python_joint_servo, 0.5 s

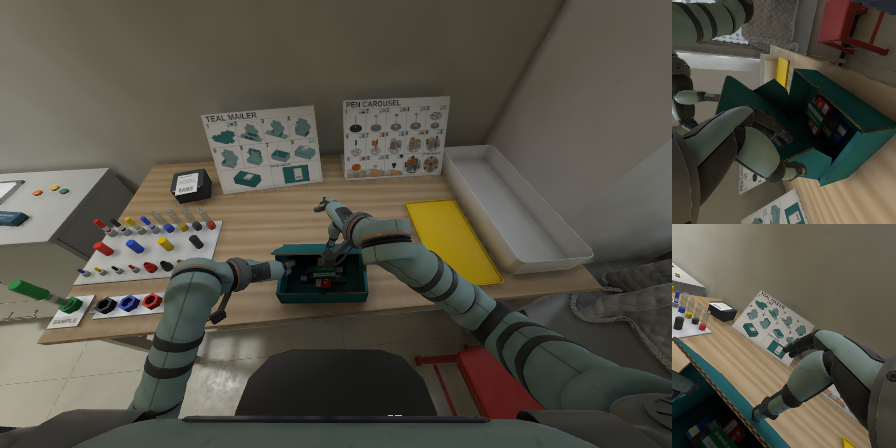R joints 32 18 -42 129 37 -97 83, 399 29 261, 23 39 -89, 91 25 34, 81, tips 12 -9 103, 18 86 105, 4 88 105. L joints -6 15 -10 137 64 -89 -46, 352 143 163, 62 2 -79, -11 99 -6, 33, tips 13 -12 104, 18 -55 104, 4 -60 105. Torso joints 340. Base. Head 0 49. Camera 90 1 664, 62 0 -78, 0 -100 0
right.servo_j([0.559, 0.317, -0.736, 2.259, 0.650, -1.699, 1.441])
right.gripper.move(0.081)
right.move_thumb(0.012, -0.009, 0.103)
right.move_index(0.018, 0.086, 0.105)
right.move_middle(0.004, 0.088, 0.105)
left.servo_j([-0.111, 0.269, -0.177, 2.384, 1.120, -1.552, -0.796])
left.gripper.move(0.033)
left.move_thumb(0.013, -0.012, 0.104)
left.move_index(0.018, -0.055, 0.104)
left.move_middle(0.004, -0.060, 0.105)
torso.move(0.340)
base.move(0.000, 0.000, 0.000)
head.move(0.001, 0.860)

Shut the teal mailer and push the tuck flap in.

right.servo_j([0.461, 0.237, -0.699, 2.253, 0.552, -1.704, 1.594])
right.move_thumb(0.013, -0.009, 0.103)
right.move_index(0.018, 0.088, 0.105)
right.move_middle(0.003, 0.088, 0.105)
left.servo_j([-0.074, 0.453, 0.012, 2.293, 1.522, -1.607, -0.733])
left.gripper.move(0.036)
left.move_thumb(0.013, -0.015, 0.104)
left.move_index(0.017, -0.062, 0.105)
left.move_middle(0.004, -0.064, 0.105)
